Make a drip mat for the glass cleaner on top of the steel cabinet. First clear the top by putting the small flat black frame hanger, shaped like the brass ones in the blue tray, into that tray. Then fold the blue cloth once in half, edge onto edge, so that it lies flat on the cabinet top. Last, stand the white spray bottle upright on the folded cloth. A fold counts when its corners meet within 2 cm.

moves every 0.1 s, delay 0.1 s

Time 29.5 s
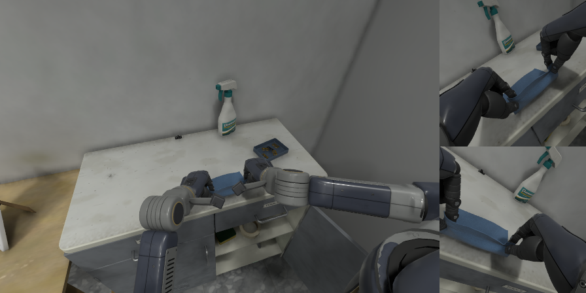C542 R522629351488598518480480596000t516543626i517556627m506545563r490542556l478542551e609573297 L493630341533592520499522402000t512459624i518448626m506455563r490457556l478458551e473631240

R495498511486498500500e490473517 L496498509486497501500
R495500510487496500500 L496500509486496501500
R496501511487496500500 L496501510487496500500
R496503511487496501500 L496503510488495500500
R495504511487495501500 L496504510488494500500
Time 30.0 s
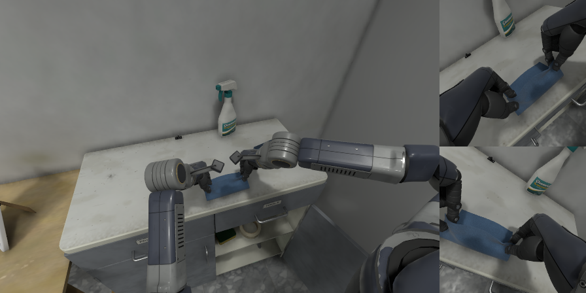C542 R520630357489599491475506597000t516543626i517556627m506545563r490543556l478542551e603561306 L491630346532595497504495400000t512459624i518448626m506455563r490457556l478458551e482621255

R495505511488494500500 L495504509488494500500
R495505511488493499500 L495505509488494500500
R495506510488493499500 L496506509489493500500
R495508510489493500500 L496507509490493500500
R495510510491493500500 L496509508490493499500
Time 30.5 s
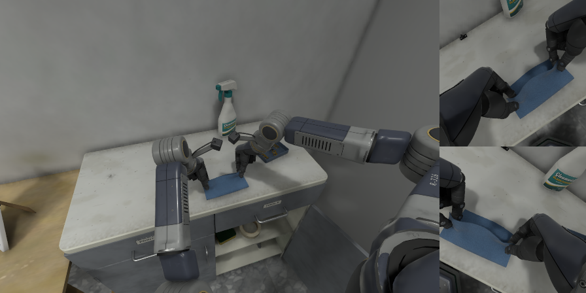C542 R517633363492594466464529589000t516543626i517556626m506545563r490543556l478542551e595563313 L489633351534592479516472405000t512459624i518448626m506455563r490457556l478458551e484612267

R495510508492493500500 L496509507491493499500
R496507506493493500500 L496508506493493500500
R497504504495494500500e486505509 L498504503496494501500
Re493500505 L499501500
L500499498500500500500
